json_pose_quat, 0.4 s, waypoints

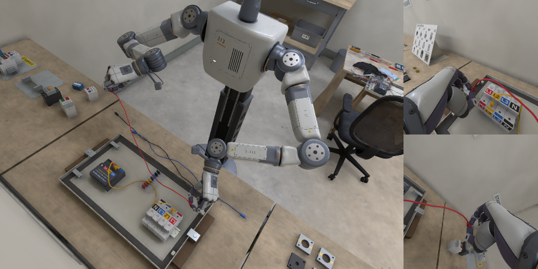R 496 -304 273, 30 -50 -81, 88 -17 43, 0, tips 18 36 107, 19 55 109, 7 45 63, -10 43 56, -22 42 51. L 612 217 133, 60 -23 -77, -53 -83 -16, 0, tips 20 -36 106, 19 -56 108, 6 -45 63, -10 -43 56, -22 -42 51. Base. Camera 938 361 942, -58 -29 -76, -58 80 14
{"right": {"position": [0.496, -0.304, 0.273], "rotation": [0.304, 0.765, 0.567, -0.027], "gripper": 0.000, "thumb": [0.018, 0.036, 0.107], "index": [0.019, 0.055, 0.109], "middle": [0.007, 0.045, 0.063], "ring": [-0.010, 0.043, 0.056], "little": [-0.022, 0.042, 0.051]}, "left": {"position": [0.612, 0.217, 0.133], "rotation": [0.018, 0.896, -0.287, 0.338], "gripper": 0.000, "thumb": [0.020, -0.036, 0.106], "index": [0.019, -0.056, 0.108], "middle": [0.006, -0.045, 0.063], "ring": [-0.010, -0.043, 0.056], "little": [-0.022, -0.042, 0.051]}, "base": [0.000, 0.000, 0.000]}

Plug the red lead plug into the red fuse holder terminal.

{"right": {"position": [0.503, -0.297, 0.318], "rotation": [0.315, 0.771, 0.553, 0.002], "thumb": [0.021, 0.059, 0.090], "index": [0.024, 0.034, 0.091], "middle": [0.007, 0.044, 0.063], "little": [-0.021, 0.042, 0.051]}, "left": {"position": [0.647, 0.192, 0.105], "rotation": [0.064, 0.881, -0.200, 0.424], "thumb": [0.020, -0.059, 0.090], "index": [0.025, -0.034, 0.089], "little": [-0.022, -0.042, 0.050]}, "base": [0.000, 0.001, 0.000]}
